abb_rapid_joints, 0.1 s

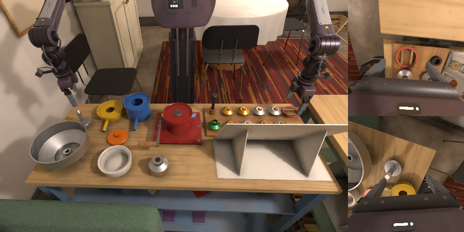R joints 79 92 -100 95 -69 -2 -15, 349 -528 127, 0 0 -100, -95 -31 0, 110. L joints 78 80 -109 87 -58 0 4, 382 510 63, 0 0 -100, 100 -5 0, 110. Torso joints 730. Base. Camera 1072 -38 691, -71 -2 -70, 1 100 -4
T_ROB_R: MoveAbsJ [79.3,91.7,-100.2,94.8,-69.2,-1.5,-15.5], vmax, fine, tool0;
T_ROB_R: g_MoveTo 110.0;
T_ROB_L: MoveAbsJ [77.5,80.3,-109.4,86.5,-58.2,-0.4,3.6], vmax, fine, tool0;
T_ROB_L: g_MoveTo 110.0;
Set_torso [729.8];
Set_base [0.0,0.0,0.0];

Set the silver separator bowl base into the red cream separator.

T_ROB_R: MoveAbsJ [79.2,91.5,-100.3,94.7,-69.0,-1.5,-15.5], vmax, fine, tool0;
T_ROB_L: MoveAbsJ [77.4,80.2,-109.5,86.4,-58.0,-0.3,3.7], vmax, fine, tool0;
Set_base [0.1,0.1,0.0];
